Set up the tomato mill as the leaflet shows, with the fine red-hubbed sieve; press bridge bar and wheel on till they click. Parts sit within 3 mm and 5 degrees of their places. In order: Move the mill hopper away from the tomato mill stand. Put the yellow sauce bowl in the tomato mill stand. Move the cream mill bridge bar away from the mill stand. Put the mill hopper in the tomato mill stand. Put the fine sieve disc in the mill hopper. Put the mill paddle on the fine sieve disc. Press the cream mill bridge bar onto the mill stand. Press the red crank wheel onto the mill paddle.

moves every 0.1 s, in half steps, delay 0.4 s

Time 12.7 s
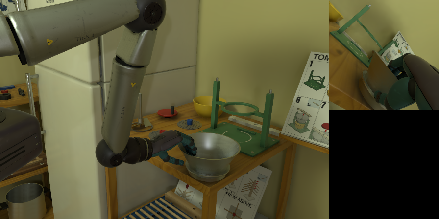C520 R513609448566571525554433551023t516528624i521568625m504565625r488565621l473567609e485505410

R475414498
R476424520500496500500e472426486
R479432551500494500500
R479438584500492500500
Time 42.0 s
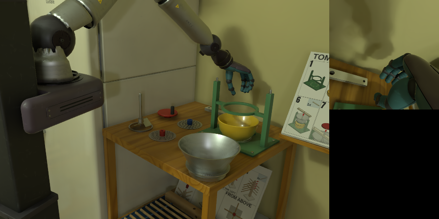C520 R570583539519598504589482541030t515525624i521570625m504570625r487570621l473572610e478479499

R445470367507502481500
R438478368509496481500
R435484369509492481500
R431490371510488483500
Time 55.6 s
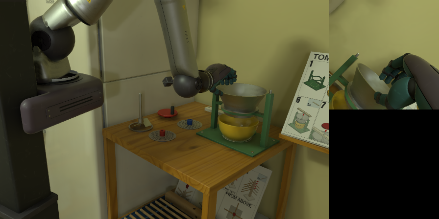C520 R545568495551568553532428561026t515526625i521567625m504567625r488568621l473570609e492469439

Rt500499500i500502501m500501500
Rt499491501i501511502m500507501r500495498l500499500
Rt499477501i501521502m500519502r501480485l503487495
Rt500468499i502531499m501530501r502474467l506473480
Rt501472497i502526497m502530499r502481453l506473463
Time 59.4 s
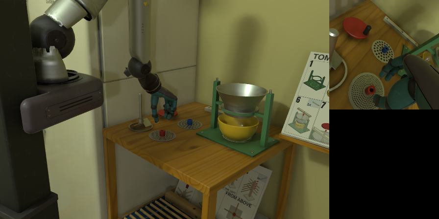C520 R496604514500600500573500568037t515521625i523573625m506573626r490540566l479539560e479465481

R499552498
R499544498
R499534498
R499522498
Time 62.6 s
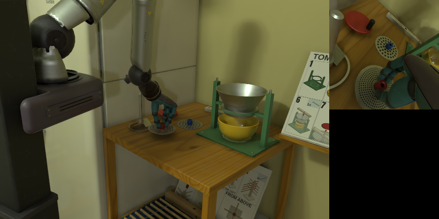C520 R496610514500600500573500568015t516532624i524562625m507561626r491541557l479540552e484471483

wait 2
R509486496
R517468494
R532442492
R543418489
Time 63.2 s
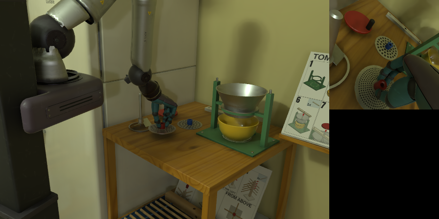C520 R496610514500600500573500568014t516533624i524562625m506560626r490542556l478542551e484471483

R557398485501500497500
R567384483
R572376481
R576374479
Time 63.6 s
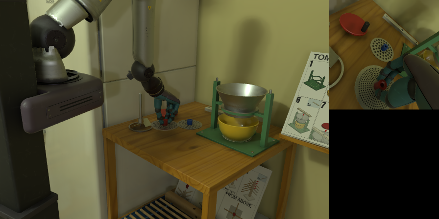C520 R499605513500600500573500568014t516533624i524562625m506560626r490542556l478542551e482468480

R582374477
R586378477
R595386477
R603396480
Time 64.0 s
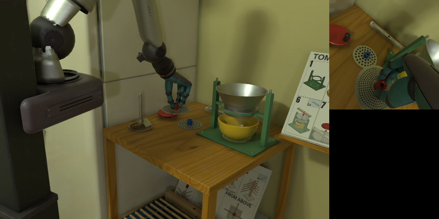C520 R509587511501600500573499568013t516533624i524562625m506560625r490542556l478542551e473455468

R617414487502500499500
R629436495
R638466504
R640496509501498497500
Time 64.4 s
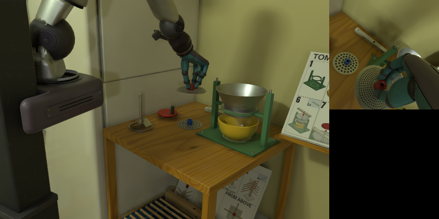C520 R523569508501600500573499568013t516533624i524562625m506560625r490542556l478542551e466448451

R634530515
R621558516
R596584514
R568600511
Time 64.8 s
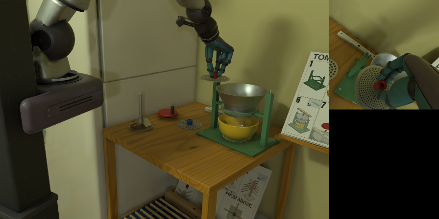C520 R543559507501600501573499568013t516533624i524562625m506560625r490542556l478542551e471451442

R538600507i498491497m500490495r500501500
R515592504
R503574503
R498558501t500514495i498493497m500492496
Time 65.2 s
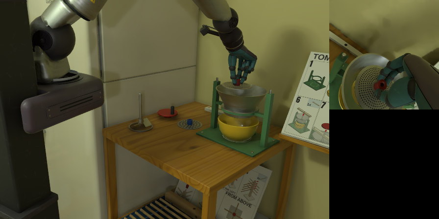C520 R563568509501600501573499569013t516533624i524562625m506560625r490542556l478542551e487463443

R498546501t500511497i499494498m500493497
R497540499
R497536499
R497532499t501513496m499495498
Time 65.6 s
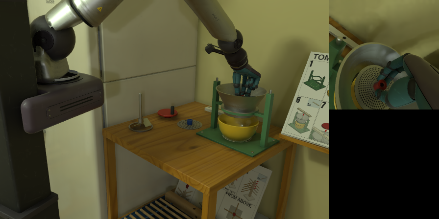C520 R566583510502600501572498569013t516533624i524562625m506560625r490543556l478542551e495473445

R496522500
hold
hold
hold
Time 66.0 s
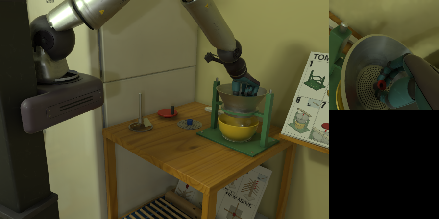C520 R566589510502600501573498569014t515531625i524562625m507559625r490543556l478542551e498477447

hold
hold
hold
R496496500
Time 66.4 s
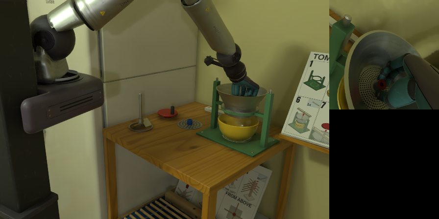C520 R566592510502600501573498569013t515533624i524563625m506558625r490543556l478542551e499479447

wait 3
Rt500508498i499494498m500497498
Rt500503499i500498499m500499499
Rt500499500i500501500m500501500
Rt500497500i500503500m500503500
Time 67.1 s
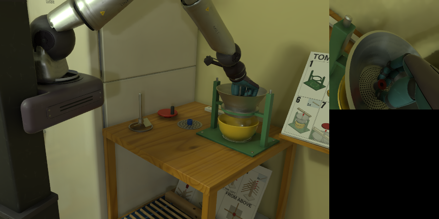C520 R566591510502600501573498569013t515533624i524563625m506558625r490543556l478542551e499478447

Rt500496500i500505500m500505500
hold
Ri500501500m500504500r500500501l500500501
Rt500499500r500500503l500498504
R497496499t500495500i499502500m500506501r500499504l500499503
R497482499r500498506l501498505
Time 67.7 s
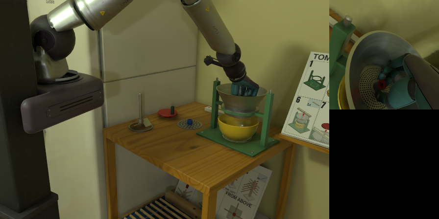C520 R566591511502600501573498569020t515529624i524566625m506562624r490543556l478542551e499478447

R497464499t500497500r500498505l500500503
R497436499m501501500r500500503l500500503
R496416500t500502500m501499500r500500503l501499503
R483408501500498500500t500507499i500498500m500497499l501499502
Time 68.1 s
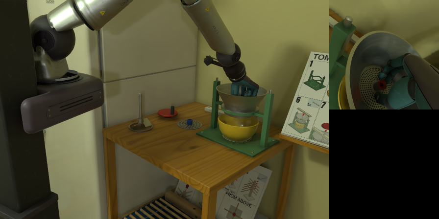C520 R566591511502600501573498569026t515526624i524568625m506567625r490542559l478540554e499478447

R467410504500494500500t500501500i500501500m500499500r500499502
R436414509500488500500t500506499i500497500m500497499r500499500
R408416515500484500500t500498500i500499500m500500501
R385426521500480500500
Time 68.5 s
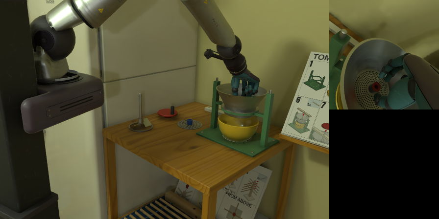C520 R566584511502600501573498569031t515524624i523570625m506570625r490541564l478540558e496474446

R368440524498478501500m500501500r500500501
R358464526499476503500
R353486529499476503500
R354508531499476503500
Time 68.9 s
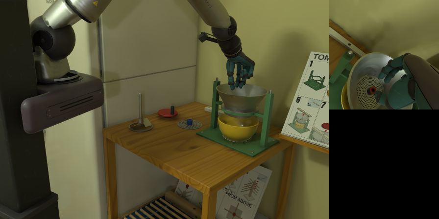C520 R559570512502600501569498572024t515529624i523568625m506567625r490540566l479539559e488464443

R355522532499474503500
R355532534499474503500
R355538534500474500500
R356540536500476500500
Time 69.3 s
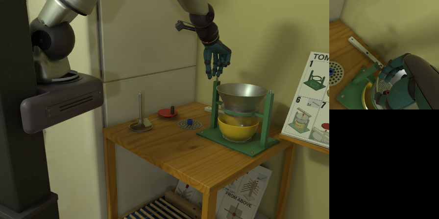C520 R538563516502600501560498580027t515526624i523568625m506568625r490540566l479539559e477455441

R357540538500476500500
R359540537499478503500
R359538537499478503500
R369532535499480503500
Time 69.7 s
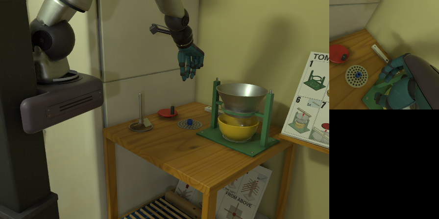C520 R515567522501600500548499588028t515526624i523568625m506568625r490540566l479539559e472451444

R380528532500482500500
R406522525500488500500
R431516518500492500500
R460510509
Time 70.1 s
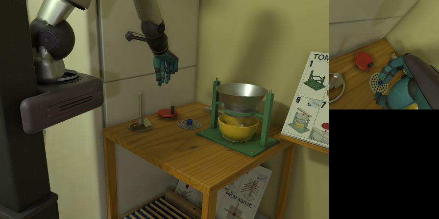C520 R493573528501600500537500593028t515526624i523568625m506568625r490540566l479539559e468449454

R479504503
hold
hold
hold
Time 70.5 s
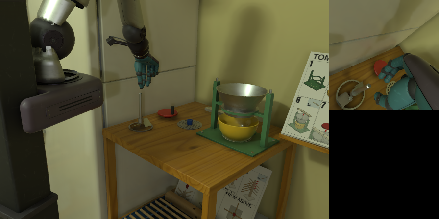C520 R476578533501600500529500596028t515526624i523568625m506568625r490540566l479539559e463448465

hold
hold
R501500497
hold
hold
R501498497
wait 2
R498514496
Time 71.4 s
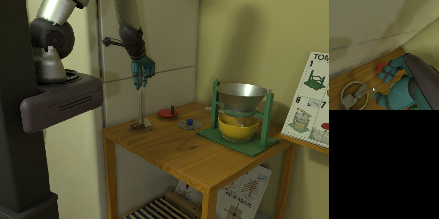C520 R474578534500600500529500596028t515526624i523568625m506568625r490540566l479539559e462448467

R500532496
R498550496
R501560497
R499556498
R498546496
R498528496
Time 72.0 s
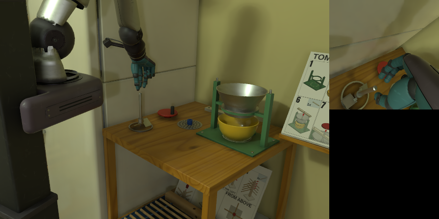C520 R474580534500600500529500596028t515526624i523568625m506568625r490540566l479539559e463449468

R498514496
hold
Rt500504500i500496500m500496500
hold
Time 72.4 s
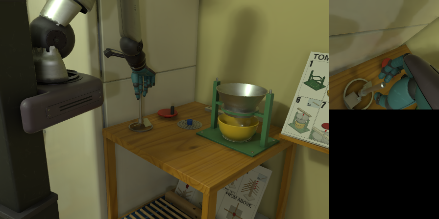C520 R474589534500600500529500596028t515526624i523568625m506568625r490540566l479539559e469455475

Rt500504500i500496500m500496500
Rt500503500i500496500m500496500
Rt500503500i500496500m500496500
Rt500503500i500496500m500496500
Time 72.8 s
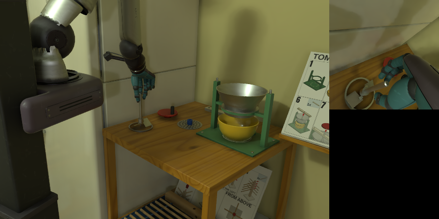C520 R474591534500600500529500596026t515526624i523567625m506567625r490540566l479539559e470456476

Rt500503500i500495500m500496500
Rt500503500i500495500m500496500
Rt500503500i500495500m500495500
Rt500498500i500495500m500495500
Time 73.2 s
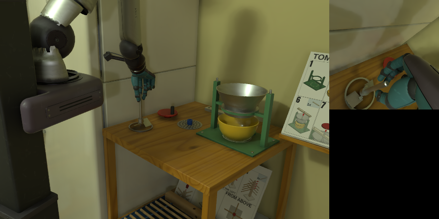C520 R474591534500600500529500596015t515531624i523562625m506562625r490540566l479539559e470456476

Rt500499500i500499500m500499500
Rt500506499i499498499m500499499r500501499
Rt501512497i499496498m500497498r500500497l500500498
Rt501514496i499494497m499494497l501500497
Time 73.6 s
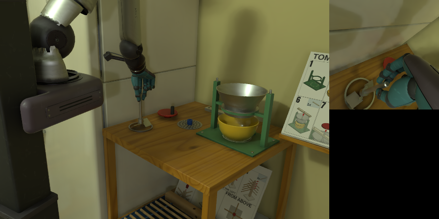C520 R474591534500600500529500596007t515535624i524556626m506557625r490540566l479539559e470456476

R499496498i499493497r500500497
R500482500t501512496i498492497m500493497r500500497l501501497
R499468498i498493498m500493497r500500497
R501456497i498494498r500500497l500500498
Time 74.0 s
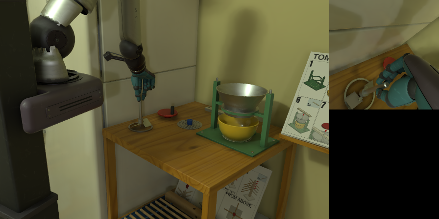C520 R474591534500600500529500596005t515535624i523555625m506555625r490540565l479539559e470456476

R498456496r500500497l500500498
R499466498
Rr499501498l500501498
hold
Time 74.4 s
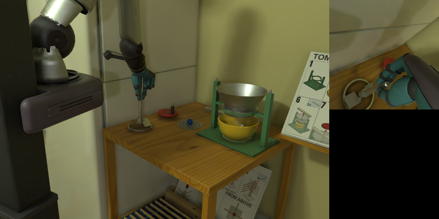C520 R474589534500600500529500596002t515537624i524553625m506555625r491540561l479540555e469455475

hold
Rr500501499l500501499
hold
R501496497
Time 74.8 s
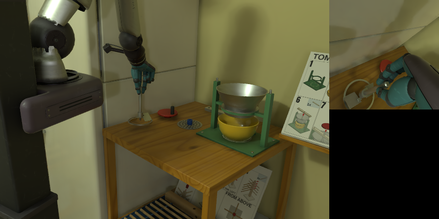C520 R474584533500600500529500596002t515537624i523553625m506555625r490540558l479540552e465451471

R508486494500506500500t500512496r500501499
R519472489502512499500
R536450482502520499500
R552432474502528499500
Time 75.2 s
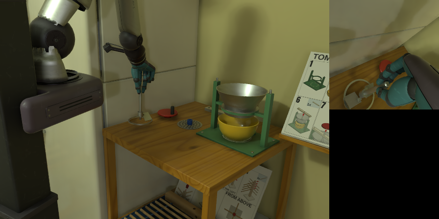C520 R474583534500600500529500596002t515537624i523553625m506555625r490541557l478541551e465451471

R571414468500536500500
R582404463500540500500
R591398459500544500500
R594398456500546500500
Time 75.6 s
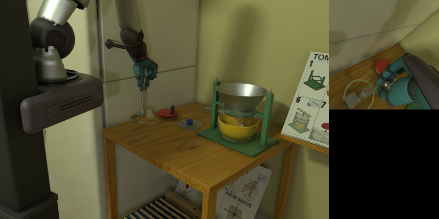C520 R477579532501600500535499594002t515537624i523553625m506555625r490542556l478542551e462449468

R596398455501548497500
R598402454501548497500
R600404455501550497500
R602408454499550498500
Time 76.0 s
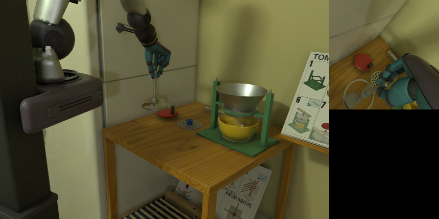C520 R490564527501600500554499584002t515537624i523553625m506555625r490542556l478542551e451442458

R607414456499550498500
R610420457499550498500
R615428459501550497500
R620438459501550497500
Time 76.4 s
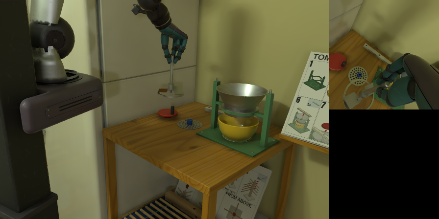C520 R506549520501600501575498567002t515537624i523553625m506555625r490542556l478542551e439439455

R627450465501550497500
R631464470499550498500
R635486479499550498500
R637508487499550498500
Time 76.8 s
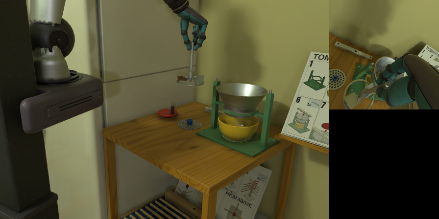C520 R523537514502600500590498544002t515537624i523553625m506555625r490542556l478542551e436439456

R630538497501548497500
R619562506501546497500
R594586510501540497500
R568598511501534497500
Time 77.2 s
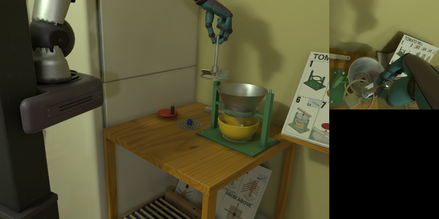C520 R544532509502600500598498518002t515537624i523553625m506555625r490542556l478542551e444441463

R539596509501524497500
R517588503e534548552
R504570500499508498500e522534534
R497556499
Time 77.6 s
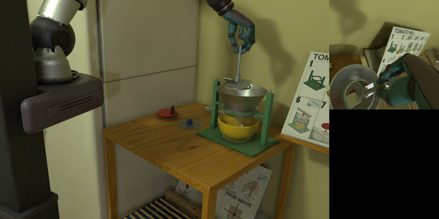C520 R562542510503600499600497493002t515537624i523553625m506555625r490542556l478542551e458450478

R497544499
R497538499
R499534498
R499530498
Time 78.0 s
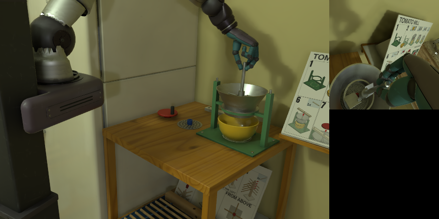C520 R566555511503600499599497485002t515537624i523553625m506555625r490542556l478542551e464458487

R499520498
Rt499512496i499495498m500493496r500501499
hold
hold
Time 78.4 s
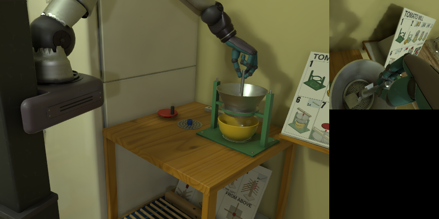C520 R566562511503600499599496484002t515537624i523553625m506555625r490542556l478542551e466461490

Rt499509497i499496499m500494497
Rt500503499i500499499m500498499
Rt500499500i500501500m500501500
Rt500497500i500503500m500503500
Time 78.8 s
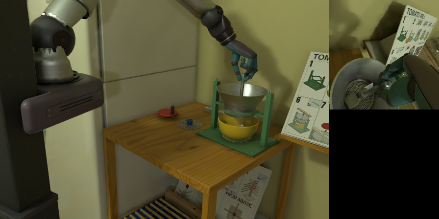C520 R566564511504600499599496484002t515537624i523553625m506555625r490543556l478542551e467463491

Rt500495500i500505500m500505500
Rt500493500i500509500m500508500r500498504l500500503
Rm500506500r500499503l500499503
Rt500499500m500503500r500498506l501498506
R497496499t500496500i500506500m500506500r500499504l500499503
R497484499l500500503
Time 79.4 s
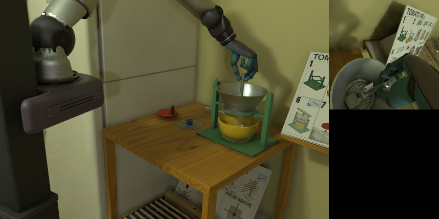C520 R566564511504600499599496484009t515533624i524557625m506558625r490543556l478542551e467463491

R497468499t500495500i500505500m500505500r500500502l500500502
R497454499500498500500t500492500i500508500m500507500r500500502
R500448504500496500500r500500502l500500501
R502462523500492500500r500500502l500500501
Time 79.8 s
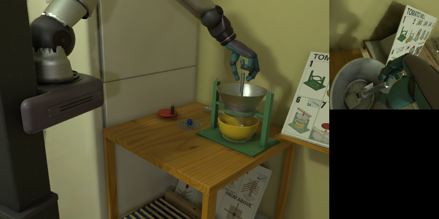C520 R566564511504600499599496484022t515528624i524565625m506565625r490540562l479540556e467463491

R504486549500486500500
R508508582498478501500l501499501
R512522604497470499500
R513530621496462500500
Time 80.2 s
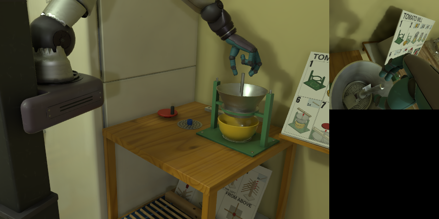C520 R566558511504600499599496485039t515520624i524574625m506574625r490540564l478540558e465460489

R512534630496458500500
R510542629496454500500
R507550624497452499500
R504568608497452499500
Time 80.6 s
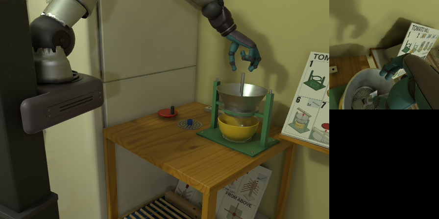C520 R567558522503600498600497495042t515518624i524575625m506575625r490540566l479539560e467462490

R500586592497452499500
R497604576496452502500
R493618567498452501500
R493626558498454501500
